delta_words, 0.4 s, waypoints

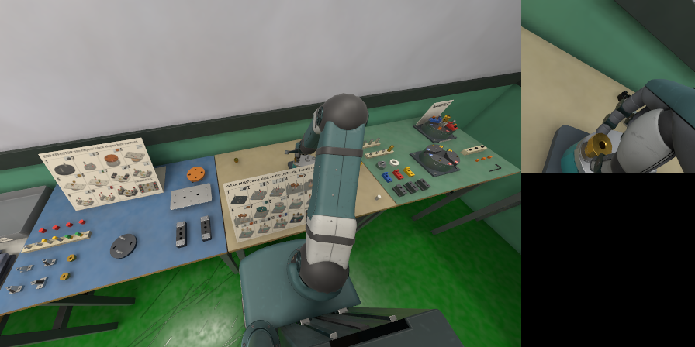R 202 720 654, 0 100 0, 13 0 99, 11, tips 9 28 124, 20 63 125, 7 45 69. Base. Camera 818, 0 80 60, 100 0 0

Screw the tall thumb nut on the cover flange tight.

R right 0 tipaway 0 open 4t506496500i494505500m500500500 B500500500
